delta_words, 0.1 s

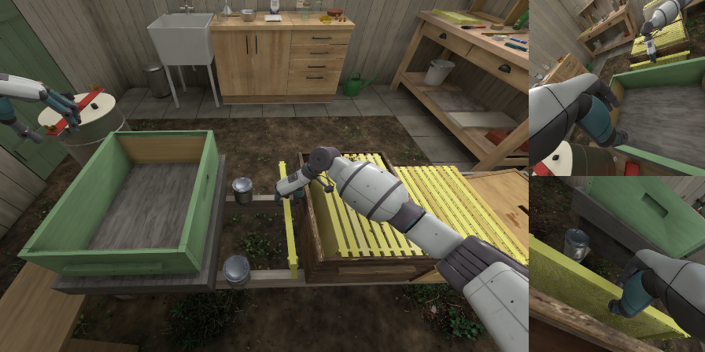R 94 709 476, 4 100 0, -100 4 -2, 15, tips 21 34 153, 23 84 154, 8 54 93. L -550 333 450, 0 100 1, -81 1 -58, 58, tips 22 -18 153, 30 -97 155, 6 -97 154. Base. Head 0 49. Camera 1419, 0 75 66, 100 0 0

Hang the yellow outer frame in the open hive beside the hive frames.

R right 0 close 5t500504500i500496500m500500500 L right 0t500500500i500500500m500500500 B500500500
